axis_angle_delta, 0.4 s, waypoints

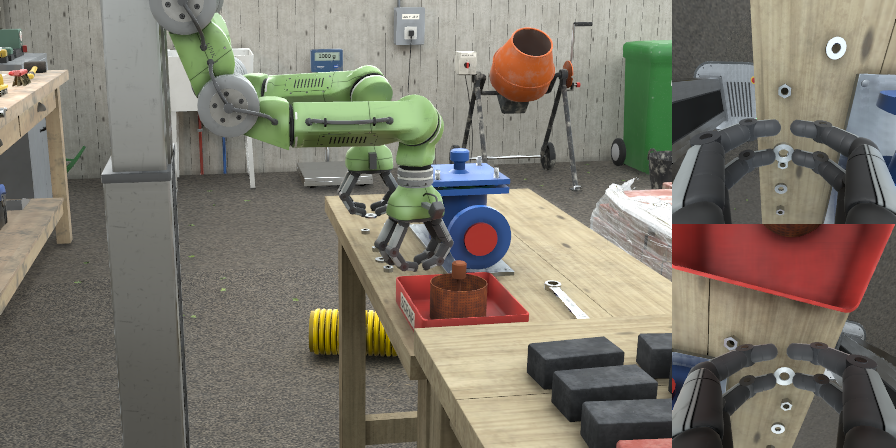R 342 -201 833, 1 0 -100, -97 -25 0, 8, tips 18 -14 130, 18 11 130, -18 17 132, -18 -16 131. L 319 105 853, 1 0 -100, 100 0 1, 9, tips 18 13 130, 18 -11 129, -18 -16 131, -18 17 131. Base. Camera 0 -1634 1315, 14 95 -26, 99 -14 -1

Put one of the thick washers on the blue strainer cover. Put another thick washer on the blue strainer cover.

right position: 0.6 1.3 8.9; rotation: -0.03 0.04 -1.00 5.6; gripper: 1.2; thumb: 0.0 -0.1 0.1; index: 0.0 0.3 0.1; middle: 0.0 -0.5 -0.2; ring: 0.0 0.5 -0.2
left position: 2.1 -0.3 11.6; rotation: 0.11 0.07 -0.99 4.3; gripper: 1.2; thumb: 0.0 0.0 0.1; index: 0.0 -0.3 0.1; middle: 0.0 0.5 -0.2; ring: 0.0 -0.5 -0.2
base: 0.0 0.0 0.0
